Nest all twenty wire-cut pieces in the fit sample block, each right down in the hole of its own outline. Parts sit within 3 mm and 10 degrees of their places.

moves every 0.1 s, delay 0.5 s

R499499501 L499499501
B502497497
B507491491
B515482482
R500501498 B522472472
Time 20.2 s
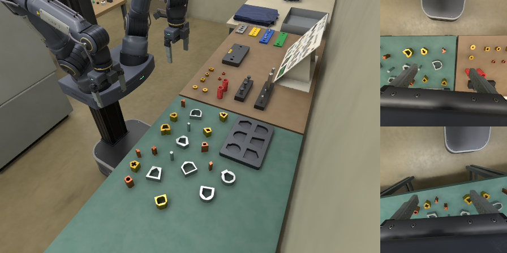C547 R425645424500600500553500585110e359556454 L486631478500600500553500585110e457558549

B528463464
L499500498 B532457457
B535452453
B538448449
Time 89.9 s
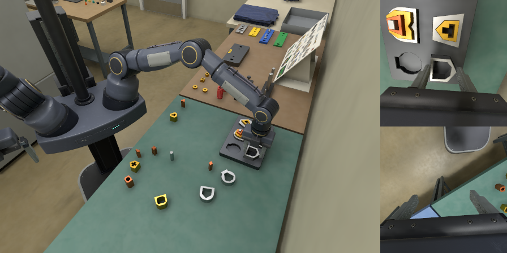C547 R373645343500600500583500555110e324556397 L562693394500600500589500455056e504606438

hold
hold
hold
L499498501
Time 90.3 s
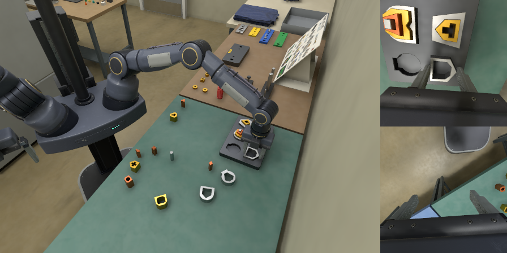C547 R373645343500600500583500555110e324556397 L562695394499600500589501455056e504607438

L499489501
L498480500500500500488
L490477496500502500500
L479481489500505500500
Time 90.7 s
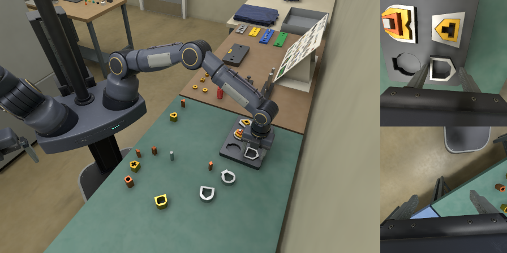C547 R373645343500600500583500555110e324556397 L562695394500600500589500455066e504607438

L462489479500510500500
L448496471500513500500
L439498467500515500500
L438499467500516500500
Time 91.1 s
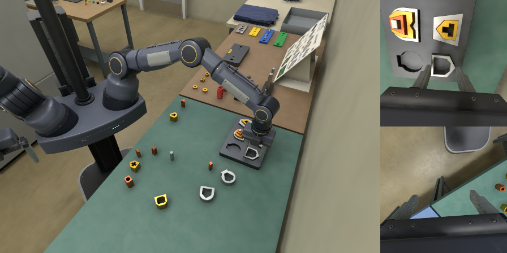C547 R373645343500600500583500555110e324556397 L562690394500600500589500455052e503605438

L438499466500516500500
L439499466500516500500
L439498466500516500500
L439499467500516500500
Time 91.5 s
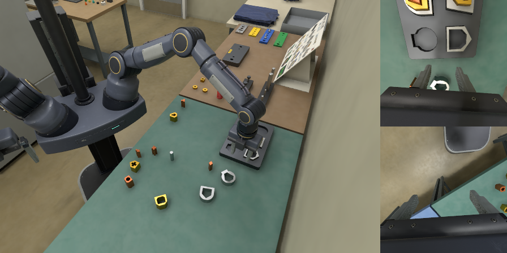C547 R372645343500600500583500555110e324556397 L544686384500600500581500442052e497595437

L439500467500515500500
L439500466500515501500
L440501466500516501500
L445502470500515500500
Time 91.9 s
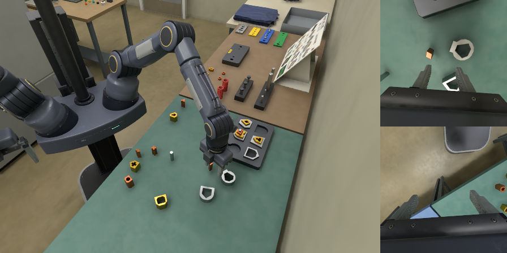C547 R372645343500600500583500555110e324556397 L517686369500600500565500424052e489588431

L455505477499511500500
L470507484499507500500
L486506492500504500500
L495503498
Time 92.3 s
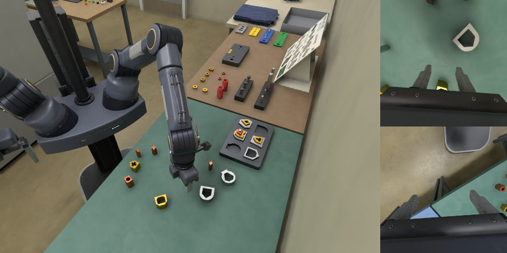C547 R372645343500600500583500555110e324556397 L491686354500600500545500411052e480586421

hold
hold
hold
hold
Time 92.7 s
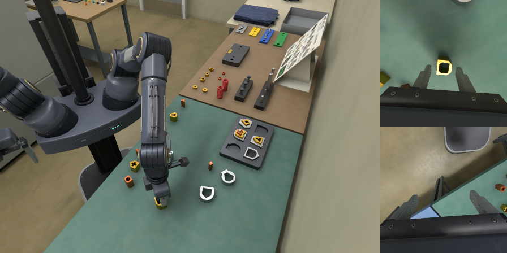C547 R372645343500600500583500555110e324556397 L474689344500600500531500405052e472589412

hold
L501500502
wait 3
L500506500500501500500
L499512499
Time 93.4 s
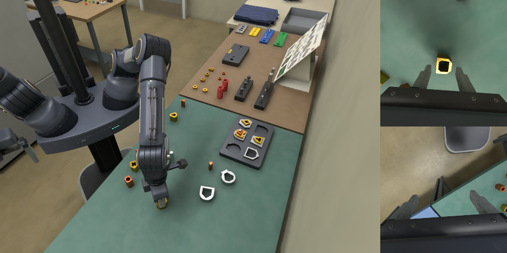C547 R372645343500600500583500555110e324556397 L474689344500600500531500405052e472590411

L499513500
L499511501499500500460
L500506501499500500460
L500501501500500500460
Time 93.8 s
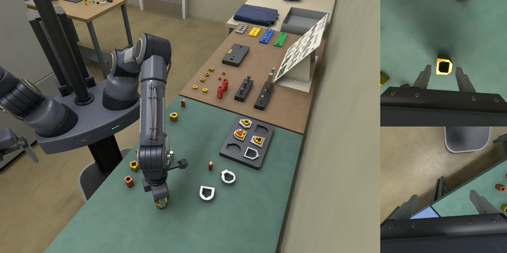C547 R372645343500600500583500555110e324556397 L474690344500600500531500405052e472590411

hold
L500499501500500500460
L500499501500500500463
L500497501
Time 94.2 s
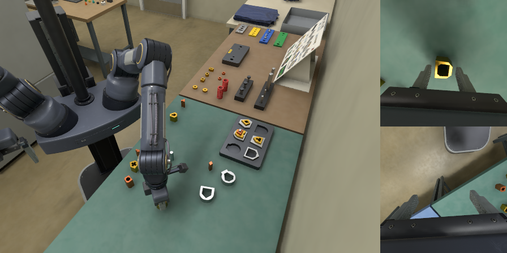C547 R372645343500600500583500555110e324556397 L474695344500600500530500405052e472593409

L501483501
L504468503499499500500
L518462512499495500500
L534468522500491500500
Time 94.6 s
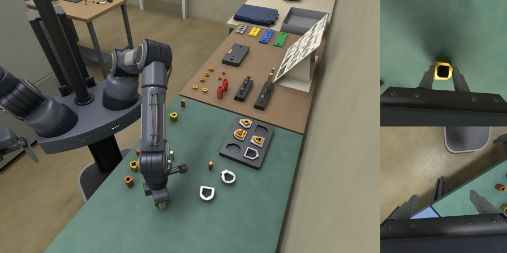C547 R372645343500600500583500555110e324556397 L474695344500600500530500405037e472593409

L550480529501487500500
L558492535501485501500
L561499537500484500500
L562499537500484500500
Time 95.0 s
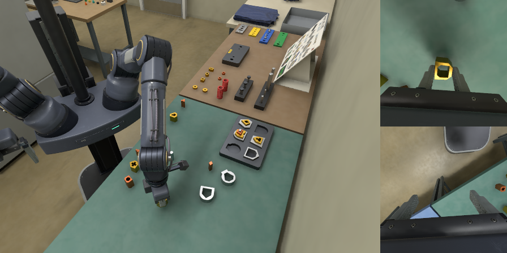C547 R372645343500600500583500555110e324556397 L475689344500600500530500405037e472590412

L559498536500485500500
L561499537500484499500
L559499535500484499500
L560498536500484500500
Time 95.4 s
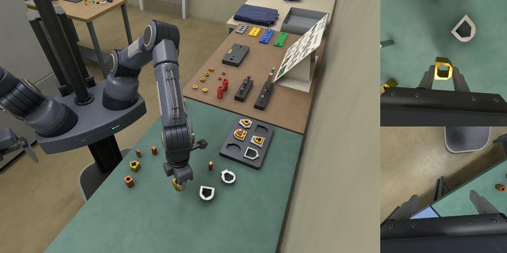C547 R372645343500600500583500555110e324556397 L494680355500600500546501411037e479584423

L560499537500484500500
L558499535500485499500
L556501533500485499500
L547504528500487500500
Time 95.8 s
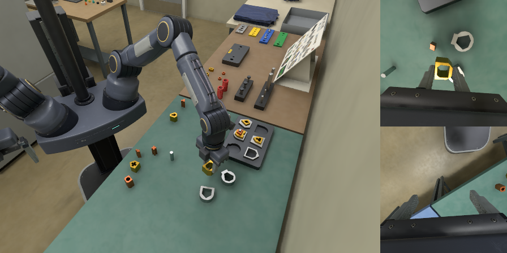C547 R372645343500600500583500555110e324556397 L520680371500600500566500425037e488585432

L531508520500492500500
L516511511500496499500
L505508504500498499500
L501504501
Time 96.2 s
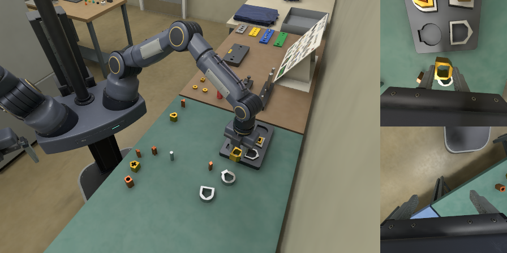C547 R373645343500600500583500555110e324556397 L546680386500600500582500443037e496591438

hold
hold
hold
hold
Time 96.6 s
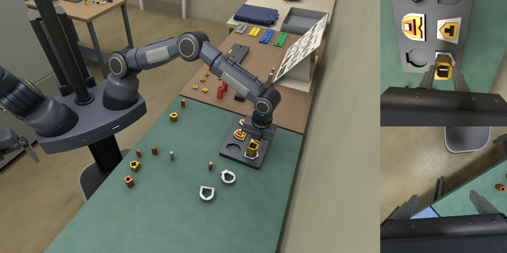C547 R373645343500600500583500555110e324556397 L561684395499600500589501454037e502600440

L498498500
L497498499
hold
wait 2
L500500501
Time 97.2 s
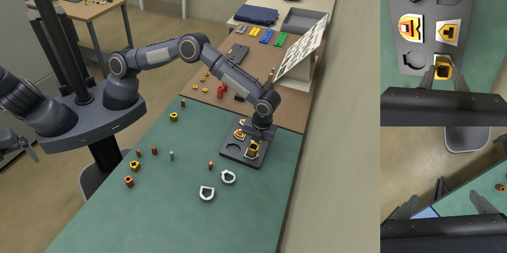C547 R373645343500600500583500555110e324556397 L562686395500600500589500455037e502601440

L500502502
L499503501
L498504499
L498504499
L499503500
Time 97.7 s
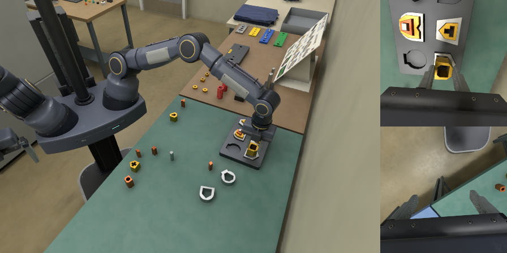C547 R373645343500600500583500555110e324556397 L561685395500600500589500455037e502601440

hold
hold
hold
hold
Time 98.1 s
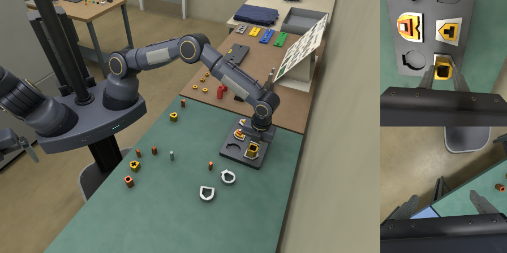C547 R373645343500600500583500555110e324556397 L561687395500600500589500455037e502602439

L499502500
L499506500
L499509500
L499508500
L499505500
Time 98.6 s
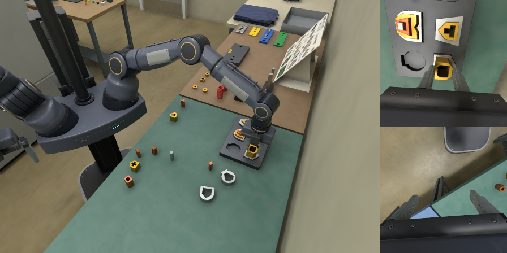C547 R373645343500600500583500555110e324556397 L561689395500600500589500455037e503603439

L499504500500500500510
L499501500500500500508
hold
hold
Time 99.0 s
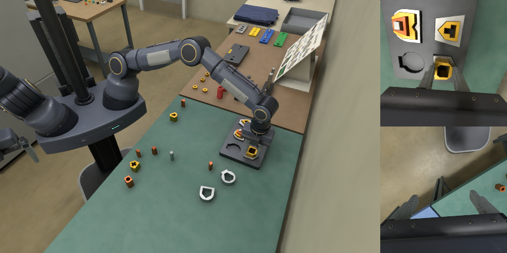C547 R373645343500600500583500555110e324556397 L561692395500600500589500455037e503604439

hold
hold
L499498501
L499492501
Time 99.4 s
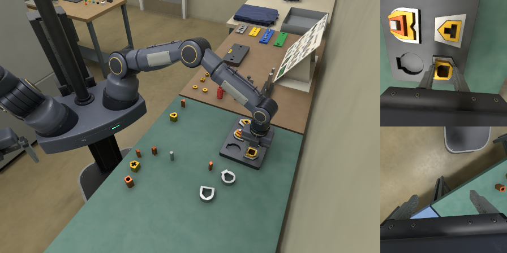C547 R373645343500600500583500555110e324556397 L561693395500600501589501455037e503605438

L498485500500501500527
L493482495499505500500
L485486487500510500500
L472491474500518500500
L461497464500525500500
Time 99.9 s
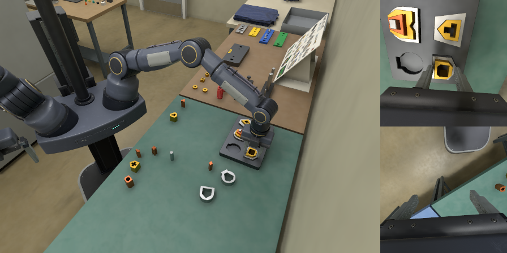C547 R373645343500600500583500555110e324556397 L561693395500600500589500455045e503605438

L456501459500528500500
L457504460500528500500
L466509469500522500500
L477511480500514500500
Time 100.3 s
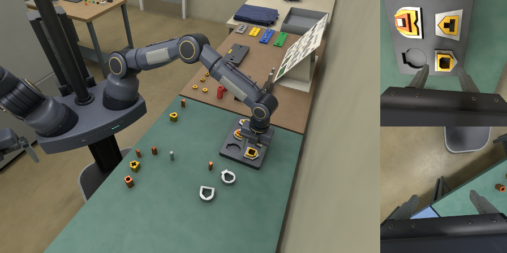C547 R373645343500600500583500555110e324556397 L558687392500600500586500449069e501601438

L487509490500508500500
L496505497
hold
hold
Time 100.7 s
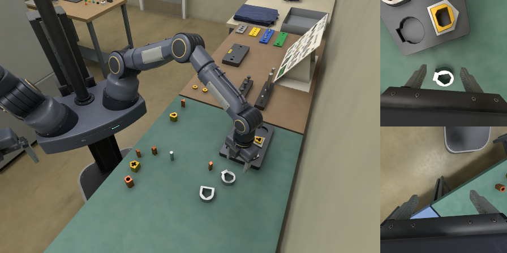C547 R372645343500600500583500555110e324556397 L541688375500600500559500419072e496598431

hold
hold
hold
L500500502
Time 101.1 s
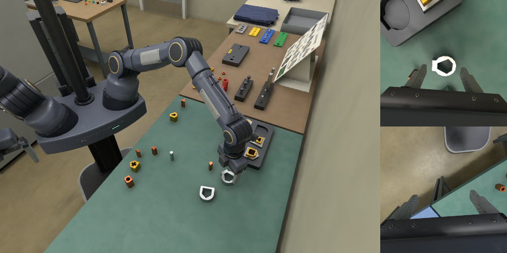C547 R372645343500600500583500555110e324556397 L535692369500600501547501412072e495599428

hold
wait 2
L499505500
L498511499
L499513500
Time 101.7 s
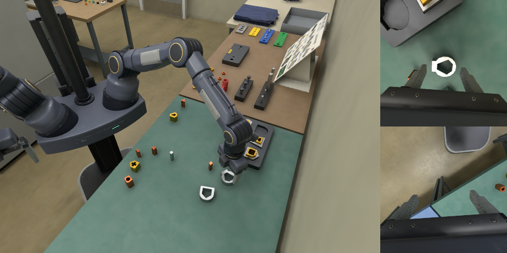C547 R372645343500600500583500555110e324556397 L535692370500600501547501412072e495600428

L500510500499500500460
L500505501499500500460
L499501501500500500460
hold
L499499501500500500460
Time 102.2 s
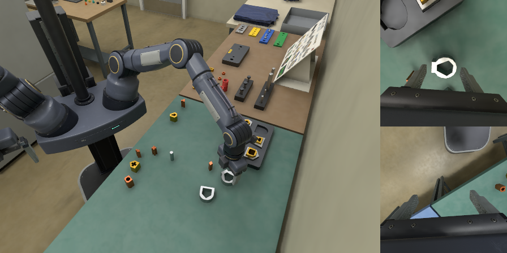C547 R372645343500600500583500555110e324556397 L535695369500600501547501412072e495601427

L499499501500500500490
L499497502500499500490
L501485507500496500490
L504472516500492500500
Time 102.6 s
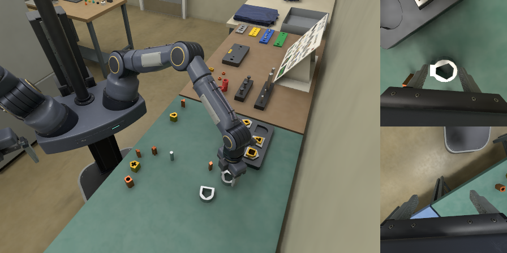C547 R372645343500600500583500555110e324556397 L535697369500600500547500412059e496602427

L509468534500483500500
L514473551500475500500
L516486559500471500500
L515499556500472500500
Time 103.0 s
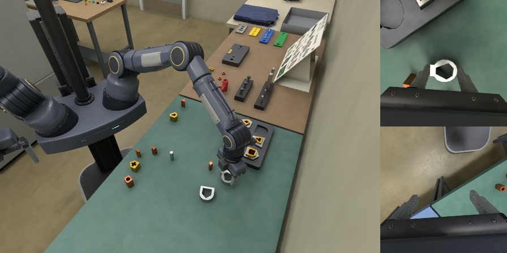C547 R373645343500600500583500555110e324556397 L535697370499600500548501412057e496602427

L512507546500477500500
L507510530500485500500
L504508516501492500500
L501504506
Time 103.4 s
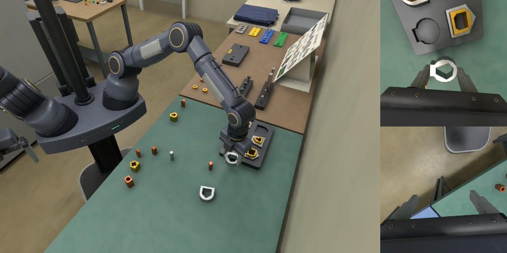C547 R372645343500600500583500555110e324556397 L540685386500600500571500430057e495591437

L499501501
hold
hold
L499500501
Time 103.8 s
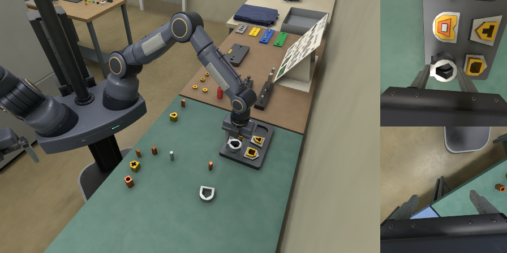C547 R373645343500600500583500555110e324556397 L544689403500600500589500454057e496587447

L499501501
L499503500
L499504499
L499504499
L499502500
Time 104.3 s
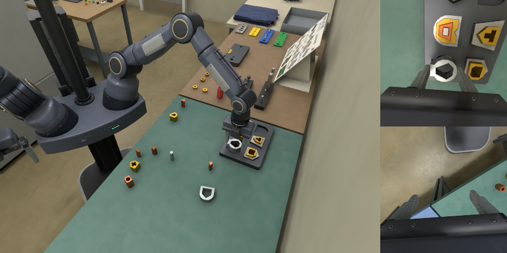C547 R373645343500600500583500555110e324556397 L545690404500600500589500455057e496587447

L499502500
hold
hold
hold
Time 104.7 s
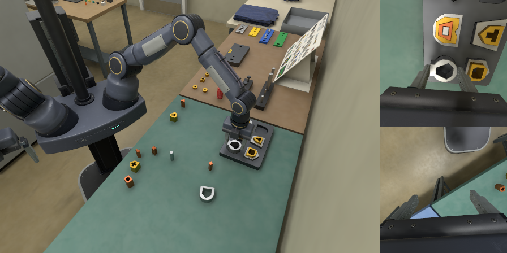C547 R373645343500600500583500555110e324556397 L544692404500600500589501455057e497588446

hold
hold
hold
hold
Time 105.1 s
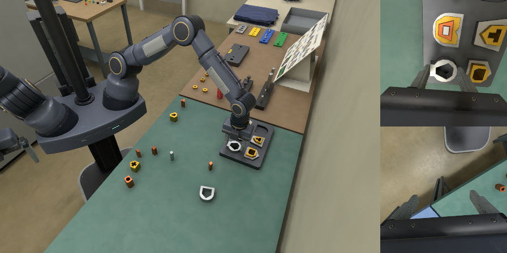C547 R373645343500600500583500555110e324556397 L544693404500600501589501455057e497589446

hold
L499501500
L499503500
L499504500
L499504500499500500510
L499502500499500500508
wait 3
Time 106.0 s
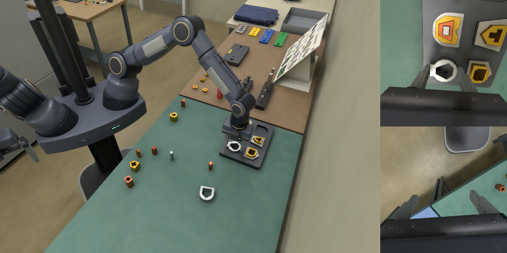C547 R373645343500600500583500555110e324556397 L544694404500600501589501455057e497589446

hold
L499497501
L499488501
L498478500500499500472
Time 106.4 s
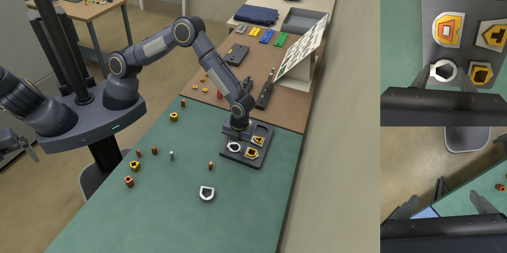C547 R373645343500600500583500555110e324556397 L544695403500600500589500455063e498590446

L490476497500497500500
L478480492500493500500
L460488485500487500500
L445495479501482500500
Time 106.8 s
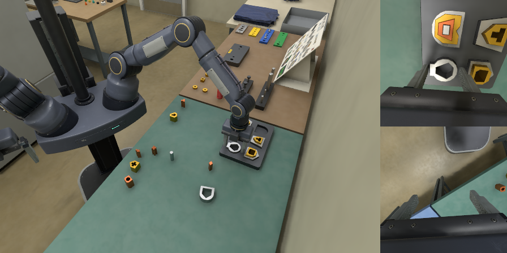C547 R373645343500600500583500555110e324556397 L544695403500600500589500455065e498590446

L435498476500479500500
L436499476500479500500
L435499476500478500500e469485478
L434500475500478500500
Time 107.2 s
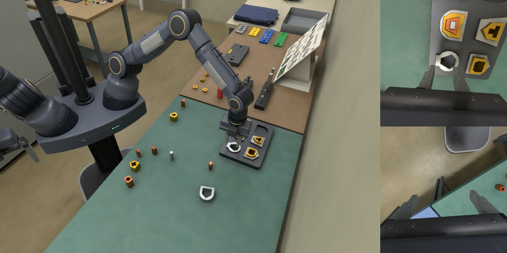C547 R373645343500600500583500555110e324556397 L540687402500600500591500459037e493583447

L434499476500478500500
L435499477500478501500
L435499476500478501500
L436500476500478500500
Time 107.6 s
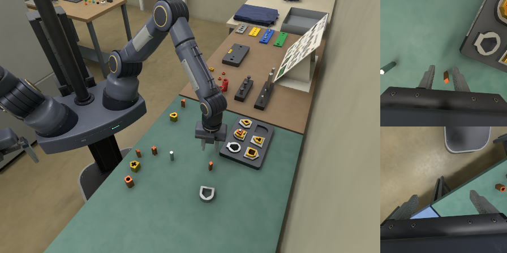C547 R372645343500600500583500555110e324556397 L515685392500600500599500487037e482575441

L434500475500478500500
L435499476500478501500
L442500478500480501500
L449501481500483500500
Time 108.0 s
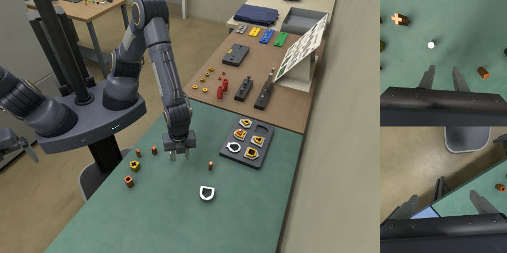C547 R372645343500600500583500555110e324556397 L486685381500600500598500520037e468570431

L465502487500488500500
L480503494499493501500
L494503499
hold
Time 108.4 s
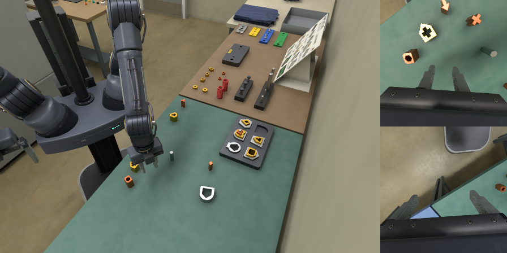C547 R372645343500600500583500555110e324556397 L458686370500600500586500551037e450568422

L501500501500500500500
hold
hold
hold
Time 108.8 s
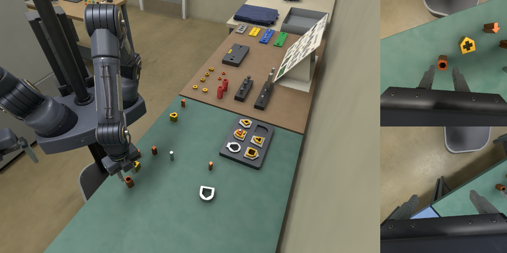C547 R372645343500600500583500555110e324556397 L442687364500600500575500566037e439570417

hold
L501500502
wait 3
L500506501
L499512500
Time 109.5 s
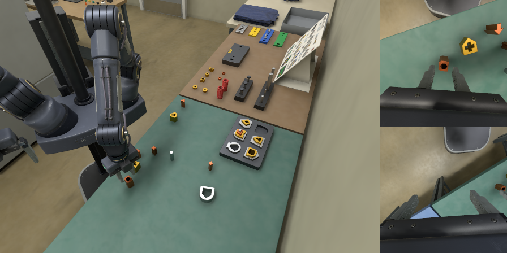C547 R372645343500600500583500555110e324556397 L442687364500600500575500566037e439570416

L499514500
L500511500500500500463
hold
L500501502
hold
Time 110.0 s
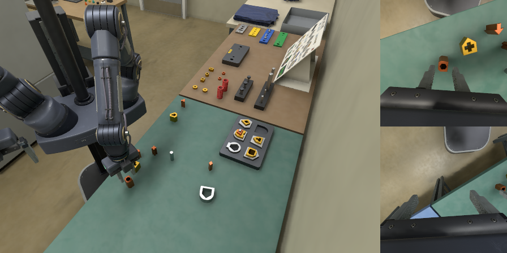C547 R372645343500600500583500555110e324556397 L442688364500600500575500566037e439571416

hold
hold
L500497501
L500484501
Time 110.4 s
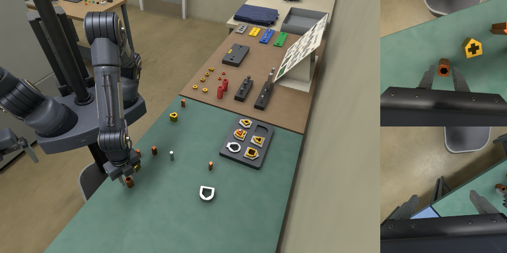C547 R372645343500600500583500555110e324556397 L442693363500600500575500566037e439574413

L502469501
L510462504499503500500
L522464507500506500500
L541479512500511500500
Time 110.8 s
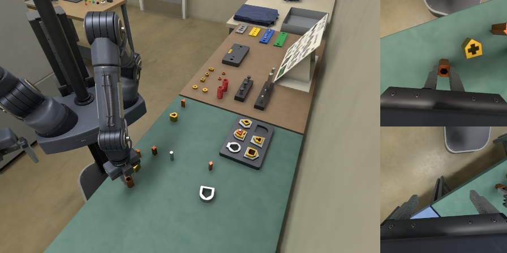C547 R372645343500600500583500555110e324556397 L442693364500600500575500566023e439573413

L557493515500516500500
L566499519500519500500
L566499518500519500500
L566499519500519499500
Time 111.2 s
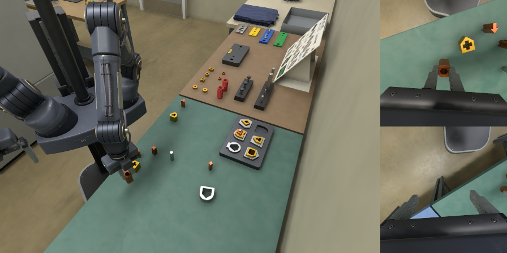C547 R372645343500600500583500555110e324556397 L443683364500600500576500565023e440568419

L565499519500519499500
L565499518500519500500
L567499519500520500500
L567499519500520500500
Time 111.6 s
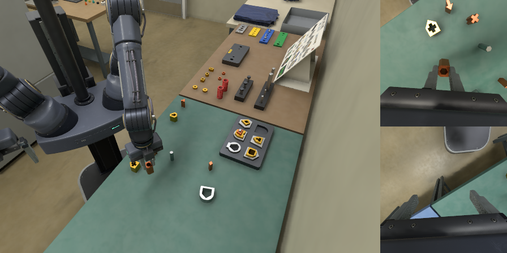C547 R372645343500600500583500555110e324556397 L465677370500600500588500547023e454566427

L566499518500519499500
L567499519500519499500
L565499518499519500500
L565499518499519500500
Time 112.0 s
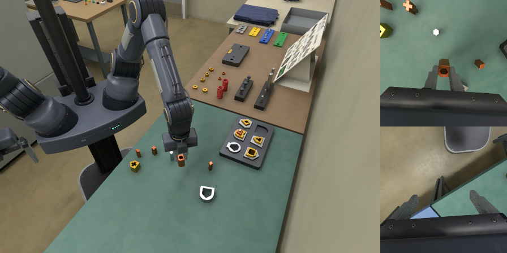C547 R372645343500600500583500555110e324556397 L494677377500600500598500521023e469570433

L565500518500519499500
L559501516500518499500
L553502515500516499500
L535505510499510499500
